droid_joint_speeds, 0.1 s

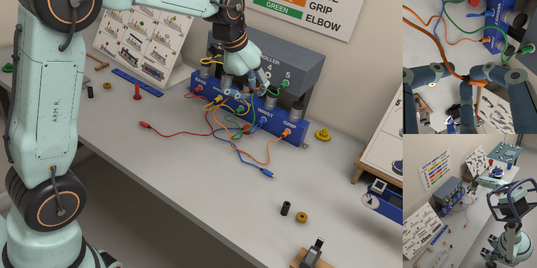R joints 11 -4 102 -13 46 30, 481 -139 222, 37 -27 -89, 74 -49 46, 22, tips 0 -31 141, 12 1 140, -13 1 139. Torso joints 118. Base. Camera -253 -500 729, 63 44 -64, 62 -78 8

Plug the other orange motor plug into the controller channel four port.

[0.15, 0.23, -0.39, 0.85, 0.02, -1.68, 0.96, 0.000, 0.000, 0.000, 0.000, 0.000, 0.000, 0.000, 0.000, 0.000, 0.000, 0.000, 0.000, 0.00]
